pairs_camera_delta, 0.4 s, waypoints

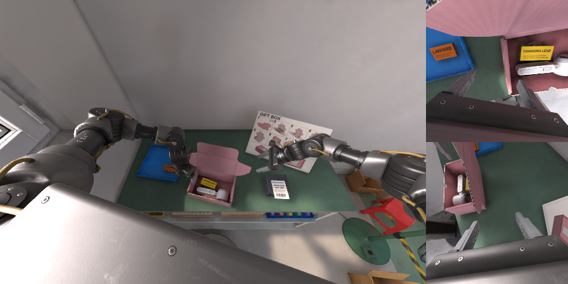R 248 114 758, -60 38 71, 25 -75 61, 78. L -146 184 778, 1 63 78, 80 46 -38, 91. Base. Camera 1625, 0 -63 -78

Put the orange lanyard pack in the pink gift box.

R: position x=+1 y=+1 z=+0 | L: position x=-95 y=-12 z=+23 rotation rx=-0.1 ry=-7.9 rz=-9.8 | base forward=+0 left=+0 turn_left=+0.0
